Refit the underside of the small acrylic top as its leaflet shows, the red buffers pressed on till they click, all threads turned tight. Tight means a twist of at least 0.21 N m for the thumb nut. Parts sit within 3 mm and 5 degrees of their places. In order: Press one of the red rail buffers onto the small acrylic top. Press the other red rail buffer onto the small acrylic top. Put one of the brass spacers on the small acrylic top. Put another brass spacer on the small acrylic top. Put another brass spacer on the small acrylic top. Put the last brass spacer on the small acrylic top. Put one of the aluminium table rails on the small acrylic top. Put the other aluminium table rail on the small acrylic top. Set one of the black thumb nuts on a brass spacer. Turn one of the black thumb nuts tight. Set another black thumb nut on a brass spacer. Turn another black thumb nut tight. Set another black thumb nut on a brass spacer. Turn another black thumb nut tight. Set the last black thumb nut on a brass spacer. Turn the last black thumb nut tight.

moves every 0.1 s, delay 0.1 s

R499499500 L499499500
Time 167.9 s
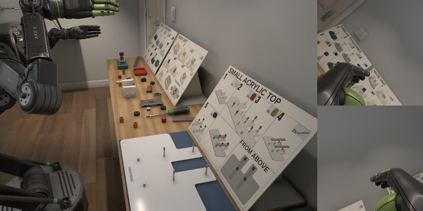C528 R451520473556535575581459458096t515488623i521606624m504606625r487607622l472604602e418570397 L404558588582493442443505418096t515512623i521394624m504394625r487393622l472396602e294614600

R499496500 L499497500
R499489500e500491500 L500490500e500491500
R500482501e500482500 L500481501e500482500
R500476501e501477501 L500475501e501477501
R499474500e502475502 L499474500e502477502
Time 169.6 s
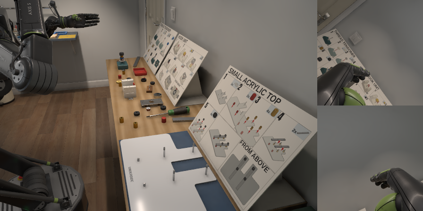C528 R451505473556535575581459458096t515488623i521606624m504606625r487605622l472604602e418554396 L404542589582493442443505418096t515512623i521394624m504394625r487393622l472396602e294598600

Rr502440455l507437481
Ri502500500r502461450l505449456
Rl503477457
Rr501499488
Rl500501491
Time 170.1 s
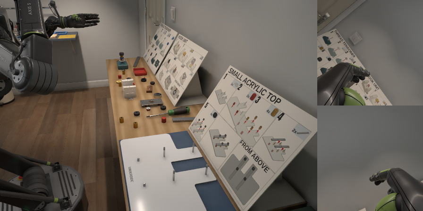C528 R451504473556535575581459458096t515488623i524605624m506606625r489540571l478538565e418554396 L404542589582493442443505418096t515512623i521394624m504394625r487393622l472396602e294598600

Rr501500498l500501497 B501501499
Rr500500498l500500498 B505508494
Rr500500496l501500499 B513518486
B521529477
B527538470
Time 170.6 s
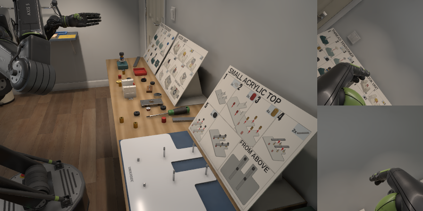C528 R451504473559535573580459455096t515488623i524605624m506606625r490540567l479539560e417553399 L407541591580493440440505420096t515512623i521394624m504394625r487393622l472396602e296598605

B532544464
B536548461
B537549460
R502500499 B535547461
B532543464
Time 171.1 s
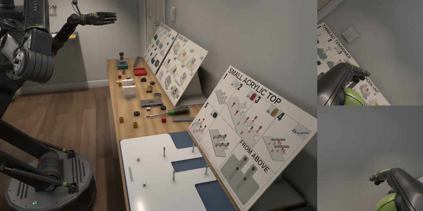C528 R453504489568535564573459445096t515488623i524605624m506606625r490540566l479539560e408554417 L426542611571493429430505429096t515512623i521394624m504394625r487393622l472396602e317598637

B527537470
B521529477
B513518485
B505507494
hold
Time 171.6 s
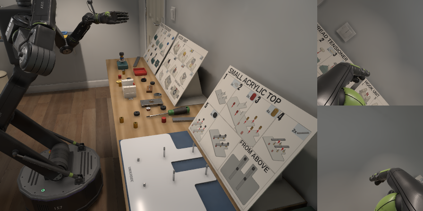C528 R455504498574535557567459439096t515488623i524605624m506606625r490540566l479539560e403554430 L440543621564493423423504436096t515512623i521394624m504394625r487393622l472396602e335598660

hold
hold
hold
hold
hold
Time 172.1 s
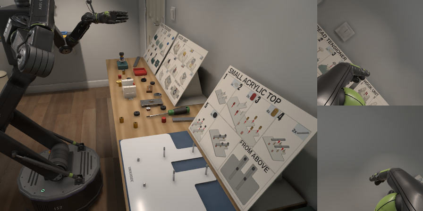C528 R455504496574535558568459439096t515488623i524605624m506606625r490540566l479539560e403554431 L439542620564493423424505436096t515512623i521394624m504394625r487393622l472396602e335598660

hold
hold
hold
R502501500500500501500
R508504500499500503500
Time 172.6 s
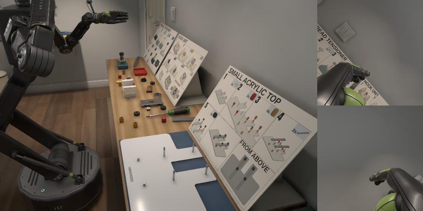C528 R455504496574535558568459439096t515488623i524605624m506606625r490540566l479539560e403554431 L439542620564493423424505436096t515512623i521394624m504394625r487393622l472396602e336598660

R516510499499501506500
R525516498499502509500
R533524498497502513500e507501505
R538532497496503516500e507499505
R542541496495504518500e508501506
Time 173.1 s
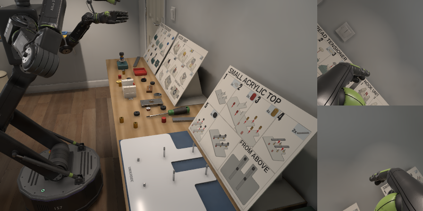C528 R468515495568550554572469438096t515488623i524605624m506606625r490540566l479539560e405554433 L439542620564493423424505436096t515512623i521394624m504394625r487393622l472396602e336598660

R544549496493504519500e510503508
R544558494491504520500e511503510
R541565492489505521500e510503508
R536570489488505522500e511502510
R529570485487506521500e511501510
